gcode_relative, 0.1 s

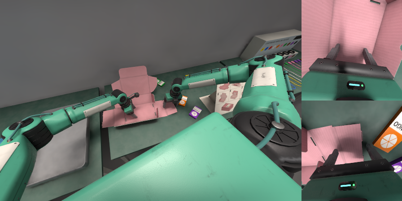R 464 -398 23, 2 8 -100, -27 -96 -8, 92. L 542 -135 17, -8 -32 -94, -97 25 0, 75. Base. Head -29 52. Camera 119 -38 684, 54 -30 -78, -48 -88 0

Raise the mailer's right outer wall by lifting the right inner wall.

T1 G91 G1 X0.9 Y5.7 Z3.1 A1.8 B-0.8 C0.1 S92.1
T2 G91 G1 X0.0 Y0.0 Z0.0 A0.0 B0.0 C0.0 S75.5
